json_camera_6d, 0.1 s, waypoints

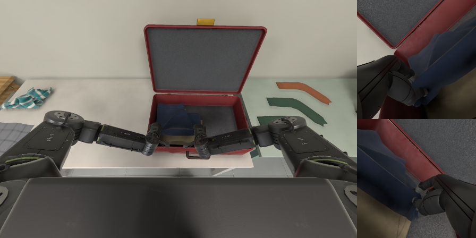R 103 77 739, 1 27 96, 4 -96 27, 0, tips 16 48 98, 23 56 106, 2 41 103, -11 42 102, -23 44 92. L -111 70 743, 1 28 96, -4 96 -28, 2, tips 16 -25 104, 18 -40 105, 4 -39 106, -11 -39 103, -24 -40 92. Base. Head 0 60. Camera 1522, 0 -50 -87
{"right": {"position": [0.103, 0.077, 0.739], "rotation": [-0.999, -0.037, 0.025, 0.042, -0.962, 0.271], "gripper": 0.000, "thumb": [0.016, 0.048, 0.098], "index": [0.023, 0.056, 0.106], "middle": [0.002, 0.041, 0.103], "ring": [-0.011, 0.042, 0.102], "little": [-0.023, 0.044, 0.092]}, "left": {"position": [-0.111, 0.070, 0.743], "rotation": [0.999, 0.035, -0.021, -0.040, 0.960, -0.279], "gripper": 0.002, "thumb": [0.016, -0.025, 0.104], "index": [0.018, -0.040, 0.105], "middle": [0.004, -0.039, 0.106], "ring": [-0.011, -0.039, 0.103], "little": [-0.024, -0.040, 0.092]}, "base": [0.000, 0.000, 0.000], "head": [0.002, 1.048]}

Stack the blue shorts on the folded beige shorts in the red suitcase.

{"right": {"position": [0.102, 0.086, 0.741], "rotation": [-0.999, -0.036, 0.026, 0.042, -0.955, 0.293], "gripper": 0.000, "thumb": [0.018, 0.069, 0.083], "index": [0.016, 0.030, 0.095], "middle": [0.004, 0.035, 0.100], "ring": [-0.011, 0.042, 0.102], "little": [-0.023, 0.044, 0.092]}, "left": {"position": [-0.110, 0.079, 0.745], "rotation": [0.999, 0.035, -0.022, -0.040, 0.958, -0.283], "gripper": 0.000, "thumb": [0.018, -0.062, 0.084], "index": [0.014, -0.017, 0.092], "middle": [0.005, -0.027, 0.098], "ring": [-0.011, -0.039, 0.102], "little": [-0.024, -0.040, 0.092]}, "base": [0.000, -0.001, 0.000], "head": [0.000, 1.048]}
